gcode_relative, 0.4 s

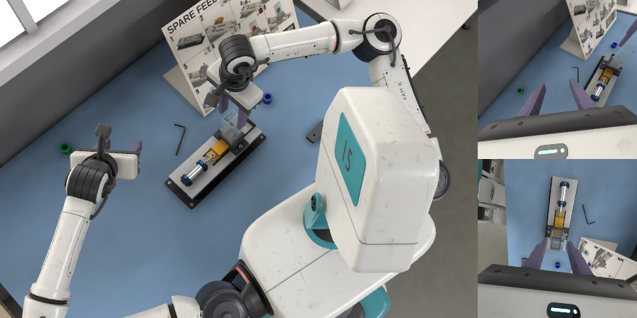R 435 -27 194, 0 0 -100, 97 25 0, 51. L 491 241 218, 52 -37 -77, -57 -82 0, 62. Base. Camera 0 277 1197, 30 -24 -92, -53 -85 4

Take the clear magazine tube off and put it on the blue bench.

T1 G91 G1 X-0.2 Y2.0 Z17.9 A4.7 B1.1 C0.1 S51.4
